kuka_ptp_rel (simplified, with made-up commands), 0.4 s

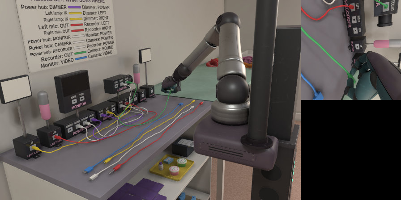R joints 69 51 35 92 25 -5 -111, 549 -430 81, 16 -62 -77, 96 27 -1, 1, tips 17 34 106, 18 57 108, 6 44 63, -10 41 57, -22 41 51. Torso joints 622. Base. Camera -188 905 519, 53 -80 -30, -84 -54 -5

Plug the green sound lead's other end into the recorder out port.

PTP_REL {A1 1.67, A2 -3.41, A3 4.61, A4 -0.99, A5 -7.45, A6 9.86, A7 -5.92}
GRIP(0.0)
SET_thumb({thumb_x 0.7, thumb_y 4.0, thumb_z -2.4})
SET_index({index_x 1.1, index_y -4.1, index_z -2.5})
SET_middle({middle_x 0.0, middle_y 0.7, middle_z -1.0})
SET_ring({ring_x -0.4, ring_y 1.4, ring_z -0.9})
